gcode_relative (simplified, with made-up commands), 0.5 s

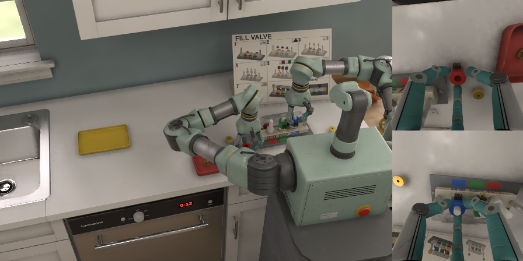R 466 -38 86, 0 0 -100, 35 93 0, 26, tips 0 -21 146, 18 10 146, -19 11 146. L 407 165 30, 0 0 -100, -50 87 0, 40, tips 0 28 147, 25 -14 146, -25 -14 147. Base. Camera -814 535 1312, 72 -10 -69, -16 -99 -2

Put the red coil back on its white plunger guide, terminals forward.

T1 G91 G1 X0.0 Y0.0 Z0.0 A0.0 B0.0 C0.0 S27.4
T1 M100 (thumb) 0.0 -9.7 3.1
T1 M100 (index) 11.2 7.8 5.0
T1 M100 (middle) -11.3 7.6 4.9
T2 G91 G1 X0.7 Y0.7 Z-0.2 A0.0 B0.0 C0.0 S28.9
T2 M100 (thumb) 0.0 -6.1 0.0
T2 M100 (index) -4.1 2.1 0.0
T2 M100 (middle) 4.9 3.0 -0.1
